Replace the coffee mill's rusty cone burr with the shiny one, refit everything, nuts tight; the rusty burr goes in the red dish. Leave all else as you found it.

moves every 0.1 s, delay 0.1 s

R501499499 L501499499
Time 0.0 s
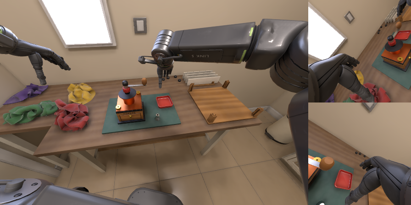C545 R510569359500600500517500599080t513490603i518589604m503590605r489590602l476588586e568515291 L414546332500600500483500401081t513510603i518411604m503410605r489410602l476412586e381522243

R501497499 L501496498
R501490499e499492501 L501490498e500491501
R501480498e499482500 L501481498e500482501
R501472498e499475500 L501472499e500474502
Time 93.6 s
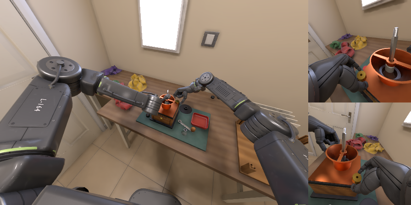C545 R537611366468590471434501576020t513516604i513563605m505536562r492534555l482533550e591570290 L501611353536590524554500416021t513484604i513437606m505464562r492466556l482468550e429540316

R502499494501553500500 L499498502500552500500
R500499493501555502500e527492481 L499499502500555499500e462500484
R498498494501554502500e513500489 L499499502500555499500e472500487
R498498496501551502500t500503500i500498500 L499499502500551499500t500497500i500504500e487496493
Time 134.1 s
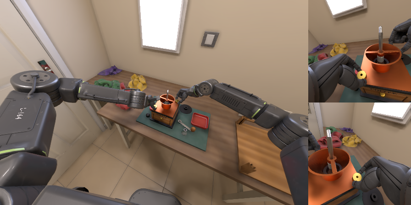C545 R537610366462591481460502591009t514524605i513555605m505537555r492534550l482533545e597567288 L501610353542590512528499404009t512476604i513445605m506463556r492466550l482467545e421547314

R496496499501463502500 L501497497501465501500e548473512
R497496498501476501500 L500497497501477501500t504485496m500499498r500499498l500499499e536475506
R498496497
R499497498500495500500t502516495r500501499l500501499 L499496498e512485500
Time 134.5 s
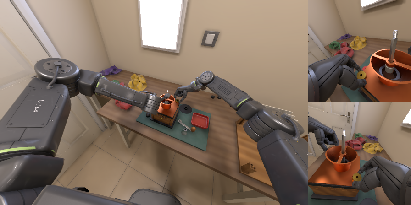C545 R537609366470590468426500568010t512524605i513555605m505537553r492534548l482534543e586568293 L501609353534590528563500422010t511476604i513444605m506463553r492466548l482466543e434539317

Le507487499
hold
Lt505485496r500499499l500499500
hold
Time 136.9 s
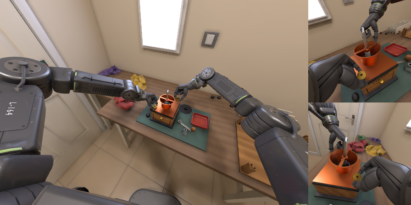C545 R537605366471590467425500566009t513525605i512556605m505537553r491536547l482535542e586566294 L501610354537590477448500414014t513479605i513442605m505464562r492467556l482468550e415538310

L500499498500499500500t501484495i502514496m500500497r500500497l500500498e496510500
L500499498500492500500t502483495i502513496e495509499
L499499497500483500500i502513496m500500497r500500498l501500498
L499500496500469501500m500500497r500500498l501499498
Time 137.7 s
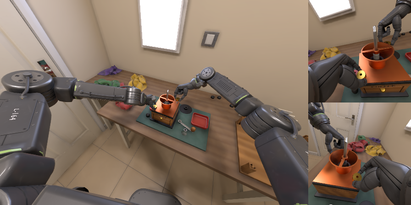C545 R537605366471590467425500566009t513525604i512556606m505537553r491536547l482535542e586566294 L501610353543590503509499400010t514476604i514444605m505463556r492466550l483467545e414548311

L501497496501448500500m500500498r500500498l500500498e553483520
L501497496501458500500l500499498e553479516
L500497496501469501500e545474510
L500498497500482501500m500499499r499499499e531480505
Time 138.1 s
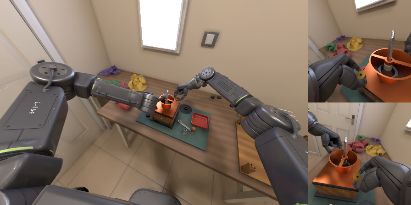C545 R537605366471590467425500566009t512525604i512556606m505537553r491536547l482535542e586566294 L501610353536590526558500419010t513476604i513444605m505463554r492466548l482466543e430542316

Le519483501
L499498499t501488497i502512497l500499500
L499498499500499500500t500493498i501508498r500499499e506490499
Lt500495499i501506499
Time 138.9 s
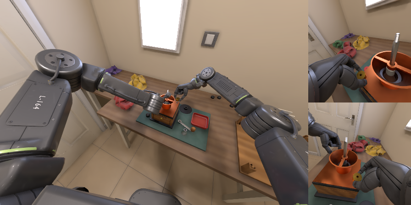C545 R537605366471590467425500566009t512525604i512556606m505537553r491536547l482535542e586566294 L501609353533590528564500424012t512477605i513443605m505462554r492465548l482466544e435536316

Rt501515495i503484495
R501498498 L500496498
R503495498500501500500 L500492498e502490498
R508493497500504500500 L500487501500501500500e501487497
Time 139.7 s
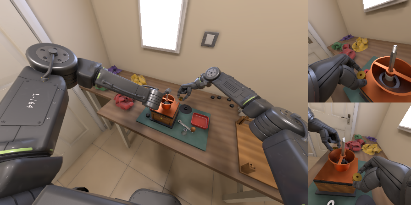C545 R544603365468590470432500574009t512525604i513556606m505537553r491536547l482535542e593566290 L502604357535590526560500420011t512477605i513443605m505462554r492465548l482466544e434532315

R543510501500519500500 L504496543500519500500t501493498i500508498m500500501e492503499
R547518503500521500500 L504496549500521500500t502491498i501509498r500499500e496504500
R549523505500522500500 L505495553501522500500t501490497i501511497m500500499r500499499l500499499e500507502
R549525506500523500500 L503500551501523499500t501489497i502512496e502513504
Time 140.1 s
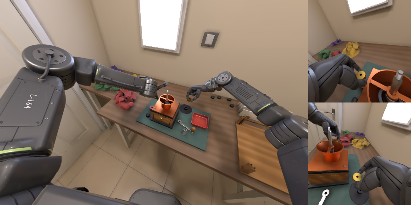C545 R559608367462590479452500587009t512525604i513556606m505537553r491536547l482535542e602568283 L504603373539591516539499408011t513477604i513444605m505463554r492464548l482466544e432533315

R547527506500523500500 L500509546501524499500t501487497i502513496e502519505
R539530505500523499500 L496522536501524499500t501486496i502514496e503527507
R528534503500521499500 L494535524501523499500e501535507
R515536500500519499500 L495544514501522499500r500500499e499541505
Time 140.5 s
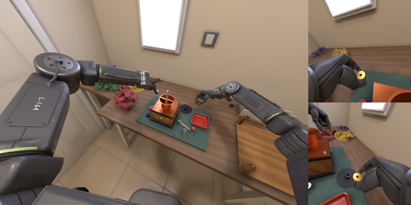C545 R573619370458590489477501597009t512525604i513556606m505537553r491536547l482535542e606572278 L503609386543590504512499401010t513476604i513445605m505463553r492464547l481465543e432541317

R506537499501515500500 L496547506501521500500
R501535498501510500500 L497545502501519500500
R500532498 L499541500501516500500
R500525498 L499537499501511499500
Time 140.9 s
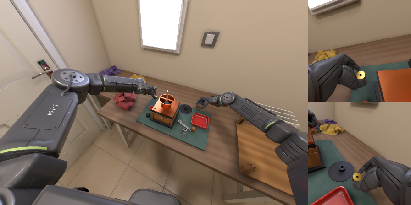C545 R575631370456590496491500600009t512525604i513556606m505537553r491536547l482535542e607577276 L503625388542590495489499401010t513476604i513444605m505463553r492464547l481465543e433553318

R500516499500501500500 L500532499501506499500
R499508499t503516495 L499526498t502488497i502512497
L499518498500501500500t501493498i501507498
L499511498t501495499i501506498r500500501
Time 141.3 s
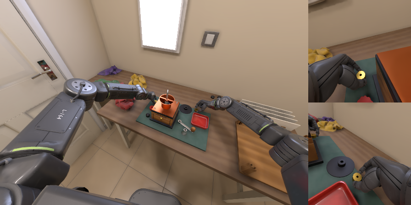C545 R575636370456590496491500600009t513525604i513556606m505537553r491536547l482535542e605579276 L503635388543590493483500401011t513477604i513444605m505463553r492464547l481465543e435560318

Lm500500501l501500501
hold
Lt500493499r500500501
R499499499
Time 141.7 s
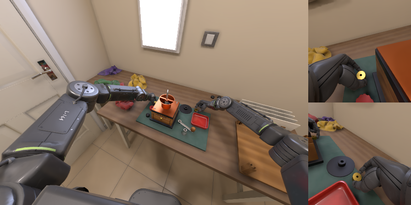C545 R575636370456590496491500600009t514525604i513556606m505537553r491536547l482535542e605579276 L502636388543590492483500401012t513478605i513444605m505463554r492464548l482465544e436561318

hold
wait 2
L500499497
R499499499t501516495 L500499496
hold
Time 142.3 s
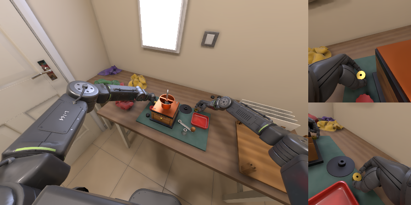C545 R575636370456590496491500600009t514525604i513556606m505537553r491536547l482535542e605579276 L503636388543590492483500401011t513477605i513444605m505463554r492464548l482465544e436561318

hold
hold
Rt500512497i501488497 Lt501495499i501504499m500500501
Rt500504499i500496499 Lt500498500i500502500m500500501
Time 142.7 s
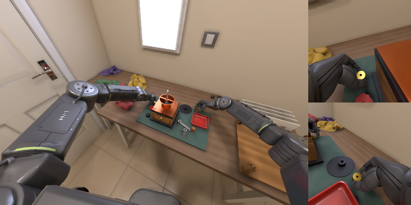C545 R575636370456590496491500600010t513524604i513556606m505537553r491536547l482535542e605579276 L503636387543590492483500401011t513477605i513444605m505463554r492464548l482465544e435561318

Rt500499500i500501500 Lt500501500i500499500m500500499
R500498499e498496503 L499498498t500501500i500499500m500500499e498505499
R505489500t500498500i500502500 L495489499t500502500i500498500
R509477500t500501500i501500500 L490477500t500499500i500501500
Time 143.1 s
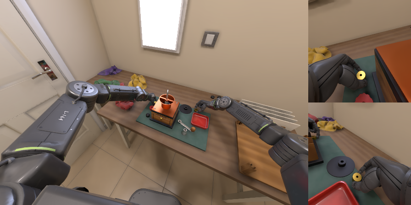C545 R575636370456590496491500600013t513522604i513558606m505537553r491536547l482535542e605578276 L502636387543590492483500401014t512479605i513442605m505463554r492464548l482465544e434562318

R510462500500501500500t500498500i500502500 L487463502t500503500i500498500
R508452499i500501500m500499503r500499502l500499502 L487454502t500510499i500491500m500501503r500501502l500501501
R505441499500502501500t500497500m500499506r500499503 L487446501500500498500t500515499i500485500m500501506r500501504l501502503
R502433499500503502500m500499506r501497504l501498505e508484499 L488444497500500495500t500517499i499481500m500501506r500500503e476475493
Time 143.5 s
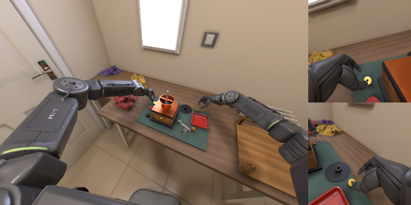C545 R579621370456590497493500600015t513521604i513559606m505536556r491535548l481534544e609571275 L498622389543590493483500401026t512487605i513434605m505464557r492465550l482466545e428555317

R500426498500504503500m500500505r500499505l500500503e511467497 L486449485501499484500t500517500i499481500m500500505r500500503l500501502
R498424496500504503500m500500504l500500502e510464497 L485458472501499473500t500517499i500484499l500500501
R494431488501504502500m500500502r500500503l500500501e513463492 L484466462501498466500t500513499l500500501
R487443478500504502500m500500502l500500501 L485471459501499464500m500500501r500500502l500500501
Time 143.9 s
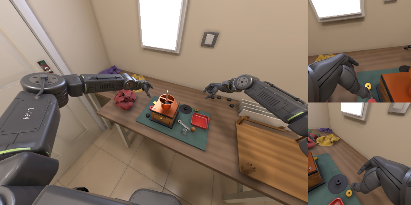C545 R578596369453588499498500600015t513520604i513560606m505536561r491534553l481534547e614560272 L494606382564577495485505401058t512508604i513412604m505464561r492465553l482467547e412551310

R479463464500504503500r500500502l500500501 L488476459501499466500l500500501
R474479452500504503500l500500501 L490480462501499469500i500499500l500500501e460542466
R471492447500503503500l501499502 L492482466501499472500r500501501l500500501
R471498447500503503500 L493484470501499476500l500500502
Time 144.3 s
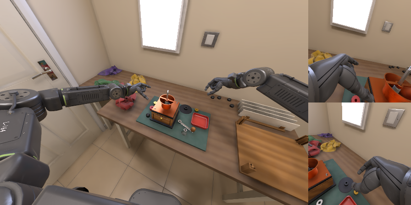C545 R571586356451587502503499600015t513520604i513560606m505536562r492534555l482533549e621555262 L491597370588548496489511401061t512511603i513411604m505464562r492465555l482467549e397562299

R473500451e513496472 L492486475501499480500e488541477
R476501457499502502500 L493488479501499483500e492546472
R480500464499501502500 L495490484500499486500
R484501470 L494494488500498488500
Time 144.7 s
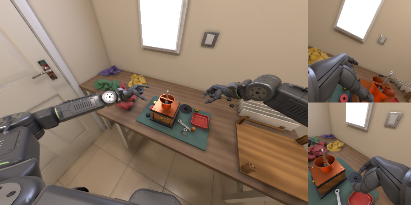C545 R562586341449586504506499600015t513520604i513560606m505536562r491534555l482533550e626554253 L489592363596529497493514401061t512511603i513411604m505464562r492466555l482467550e393577289

R487500476500500501500 L497496492
R490500481500501501500
R493500488
hold
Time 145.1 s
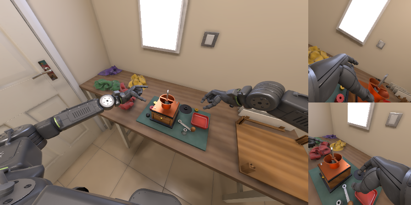C545 R559586334448586504507499600015t513520604i513560606m505536562r491534555l482533550e627554250 L489591361597523498495515401061t512511603i513411604m505464562r492466555l482467550e393582286

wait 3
R500499499
hold
L500499500
hold
hold
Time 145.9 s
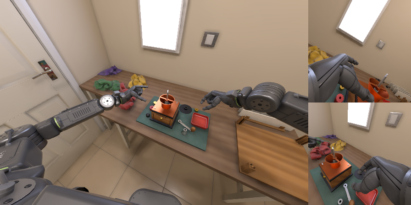C545 R558586334448585504507500600015t513520604i513560606m505536562r491534555l482533550e627554250 L489591361597523498495515401061t512511603i513411604m505464562r492466555l482467550e393582286

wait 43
Li500499500
Lt500504499i501495498m500498507r500500502
Lt500511495i502488494m499487524r499497518l500501508
Lt499516490i504484490m498454534r497472539l499491528
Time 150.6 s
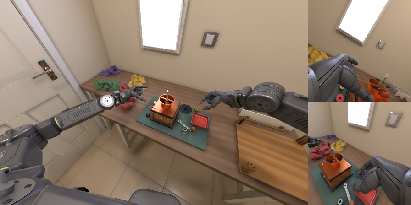C545 R558586334448585504507500600015t513520604i513560606m505536562r491534555l482533550e627554250 L489591361597523498495515401068t512515601i514407602m505462572r492467561l482468552e393582286

Lt499515488i504484489m499435522r495440535l495459536
Lt498510491i503487490m500440503r498429513l492429511
Lt499505495i502491492m500466493r501450494l492441495
Lt502502498i501493493l498469484
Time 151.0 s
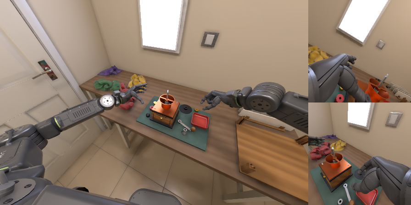C545 R558586334448585504507500600015t513520604i513560606m505536562r491534555l482533550e627554250 L489591361597523498495515401081t511530590i517392594m504393593r488397592l475405580e393582286

Lt502501499i500495494m500496498r501492495l500492492
Li500496495l500496494
Li500497496
Li500498497
Li500498497
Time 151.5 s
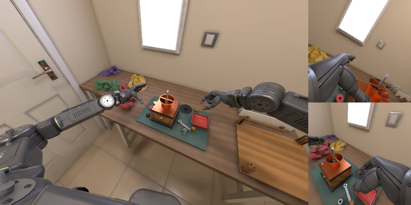C545 R558586334448585504507500600015t513520604i513560606m505536562r491534555l482533550e627554250 L489591361597523498495515401081t513531589i517390592m503389591r489389588l474397572e393582286

Li500498497
Li501498496
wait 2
L509506498t500499501i500505503m500501501r500501501l501501501
L519513498t500494506i500513510m500507506r500507506l502505505
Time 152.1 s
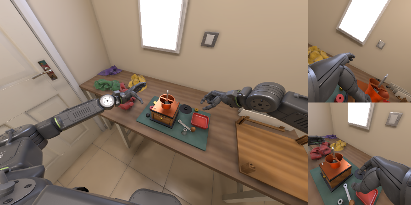C545 R558586334448585504507500600015t513520604i513560606m505536562r491534555l482533550e627554250 L489591361597523499495515401081t513531589i518388588m503389591r489389588l474397572e393582286

L531520498t500489509i500513510m500512510r500512509l502505505
L538524498t500489508m500512509r500512509l501505505
L541524497i500506504m500506504r500505504l500503503
L542522497t500496502i500503502m500504502r500504502
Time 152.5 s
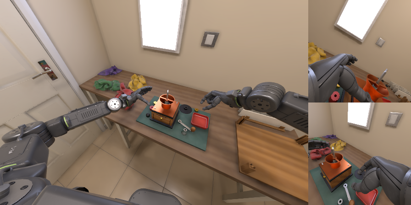C545 R558586334448585504507500600015t513520604i513560606m505536562r491534555l482533550e627554250 L499598361597523498495515401081t513521598i518402599m504401600r490401597l477404580e400583293

L539519498t500502499i500503501m500503501r500502501
L535516498t500500499i500505502m500504501
L529512498t500502499i499500500m500501500
L523508498t500498501i500499500
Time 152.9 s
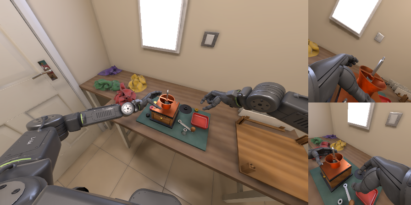C545 R558586334448585504507500600015t513520604i513560606m505536562r491534555l482533550e627554249 L513605361597523498495515401081t513519598i518407601m504405602r490403598l477405581e408584300

L516505498t500494503i500502501m500501501
L511504499t500499500i500502501m500501501r500502501l500507505
L506502499t500496503i500505503m500504503r500505503l500509506
Lt500497502m500504503
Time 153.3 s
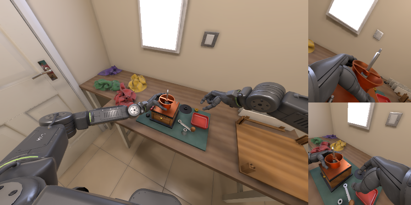C545 R558586334448585504507500600015t513520604i513560606m505536562r492534555l482533550e627554249 L518607361597523498495515401081t513516600i518407602m504406602r490404599l476409584e412584303

Li500505503m500505503r500504503
Lt500493503i500501501m500506501r500505501
Lm500506500r500506501
Lr500505500
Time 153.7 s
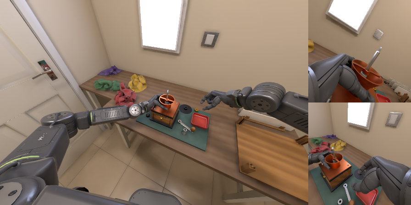C545 R558586334448585504507500600015t513520604i513560606m505536562r491534555l482533550e627554249 L519607361597523498495515401081t512511603i518410604m504412605r490411602l476414587e412584303

Lt500497501m500505500r500505500
Lm500505500r500505500l500498499
Lt500494500m500505500r500505500l500496498
Lt500497501m500505500r500505500
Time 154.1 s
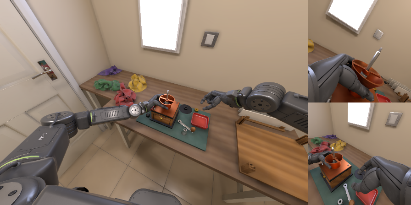C545 R558586334448585504507500600015t513520604i513560606m505536562r491534555l482533550e627554249 L519607361597523498495515401080t513507604i517411604m504418605r490417602l476413586e412584303

Lt500501500m500505500r500505500
Lm500505500r500505500
Lm500505500r500505500
Lm500505500r500505500
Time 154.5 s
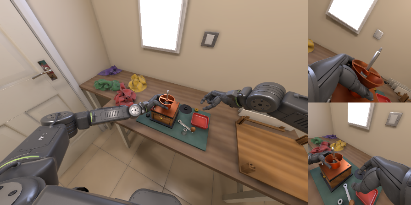C545 R558586334448585504507500600015t513520604i513560606m505536562r491534555l482533550e627554249 L519607361597523498495515401077t512507604i517411604m504425605r490424602l476411585e412584303

Lm500505500r500505500
Lm500505500r500505500
L500496499m500505500r500505500
L500493499m500505500r500505500
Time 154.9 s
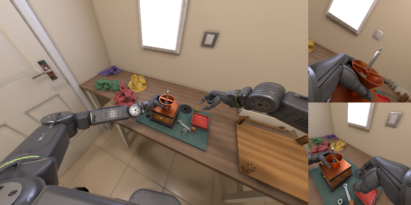C545 R558586334448585504507500600015t513520604i513560606m505536562r491534555l482533550e627554249 L519607361597523498495515401074t512507604i517411604m504431605r490430602l476411585e412584303

L500487499m500505500r500505500
L499481499t501496501i500502501m499500500r500495500l500501501
L499473499t501488503i500505502m500501500
L499465498t502481503i500508502m500504499l500502501
